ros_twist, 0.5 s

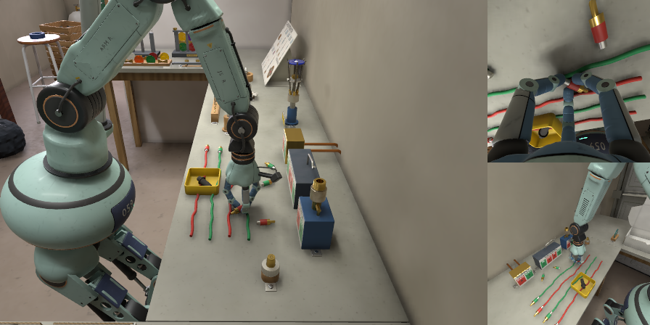R 377 13 17, 0 0 -100, -70 -72 0, 14, tips 0 -15 146, 13 7 146, -14 8 146. Camera 459 -748 618, -9 85 -52, 99 11 0

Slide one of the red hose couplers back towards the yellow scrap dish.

twist: {linear: {x: -0.018, y: 0.016, z: 0.002}, angular: {x: 0.00, y: 0.00, z: 1.07}}
gripper: {position: 0.000}
thumb: {thumb_x: 0.000, thumb_y: 0.000, thumb_z: 0.000}
index: {index_x: 0.000, index_y: 0.000, index_z: 0.000}
middle: {middle_x: 0.001, middle_y: 0.002, middle_z: 0.000}
